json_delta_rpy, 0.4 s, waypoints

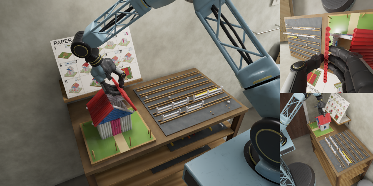R 704 220 272, -3 -43 -90, 5 90 -43, 7, tips 0 -16 175, 30 14 178, 0 14 178, -30 14 178. Base. Camera -77 489 870, 70 -35 -62, -47 -88 -3

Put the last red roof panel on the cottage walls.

{"arm": {"position": {"x": -1.8, "y": 5.2, "z": -8.0}, "rotation": {"roll": 0.6, "pitch": -0.4, "yaw": -0.5}, "grip": 0.00, "thumb": {"thumb_x": 0.0, "thumb_y": 11.3, "thumb_z": -4.6}, "index": {"index_x": 0.0, "index_y": -6.4, "index_z": -2.4}, "middle": {"middle_x": 0.0, "middle_y": -5.5, "middle_z": -2.1}, "ring": {"ring_x": 0.0, "ring_y": -5.5, "ring_z": -2.2}}, "base": {"forward": 0.2, "left": 0.0, "turn_left": 0.0}}
